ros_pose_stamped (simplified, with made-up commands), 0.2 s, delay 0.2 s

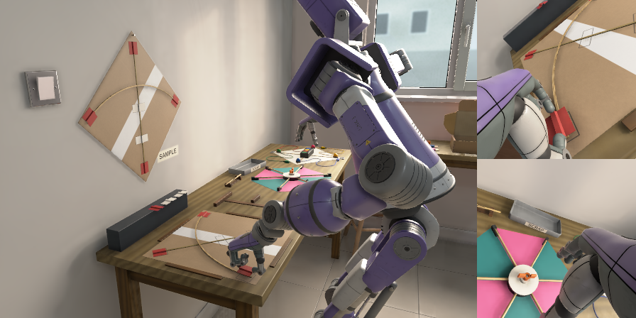R 335 -484 195, 0 0 -100, 89 -45 0, 96, tips 15 -12 123, 21 106 124, 4 106 125, -13 107 122. L 235 328 17, 3 -1 -100, -100 7 -3, 20, tips 17 -22 107, 17 -70 108, 7 -43 67, -10 -41 60. Base. Camera -157 1078 561, 46 -85 -27, -88 -47 -2
right_pose: {position: {x: 0.3353, y: -0.4843, z: 0.1947}, orientation: {x: 0.851, y: 0.525, z: 0.001, w: 0.001}}
right_gripper: {position: 0.0960}
right_thumb: {thumb_x: 0.0149, thumb_y: -0.0121, thumb_z: 0.1231}
right_index: {index_x: 0.0211, index_y: 0.1057, index_z: 0.1242}
right_middle: {middle_x: 0.0040, middle_y: 0.1063, middle_z: 0.1253}
right_ring: {ring_x: -0.0125, ring_y: 0.1067, ring_z: 0.1216}
left_pose: {position: {x: 0.2347, y: 0.3279, z: 0.0174}, orientation: {x: -0.681, y: 0.732, z: -0.011, w: 0.007}}
left_gripper: {position: 0.0203}
left_thumb: {thumb_x: 0.0166, thumb_y: -0.0216, thumb_z: 0.1068}
left_index: {index_x: 0.0168, index_y: -0.0704, index_z: 0.1076}
left_middle: {middle_x: 0.0067, middle_y: -0.0434, middle_z: 0.0674}
left_ring: {ring_x: -0.0098, ring_y: -0.0413, ring_z: 0.0596}
base: {forward: 0.0000, left: 0.0000, turn_left: 0.000}

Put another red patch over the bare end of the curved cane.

right_pose: {position: {x: 0.3355, y: -0.4844, z: 0.1947}, orientation: {x: 0.851, y: 0.525, z: 0.001, w: 0.001}}
right_index: {index_x: 0.0211, index_y: 0.1056, index_z: 0.1243}
right_ring: {ring_x: -0.0126, ring_y: 0.1067, ring_z: 0.1216}
left_pose: {position: {x: 0.2315, y: 0.3284, z: 0.0130}, orientation: {x: -0.681, y: 0.732, z: -0.009, w: 0.007}}
left_gripper: {position: 0.0172}
left_thumb: {thumb_x: 0.0164, thumb_y: -0.0226, thumb_z: 0.1058}
left_index: {index_x: 0.0173, index_y: -0.0678, index_z: 0.1067}
left_middle: {middle_x: 0.0066, middle_y: -0.0435, middle_z: 0.0673}
left_ring: {ring_x: -0.0098, ring_y: -0.0413, ring_z: 0.0595}
base: {forward: 0.0000, left: -0.0001, turn_left: 0.000}
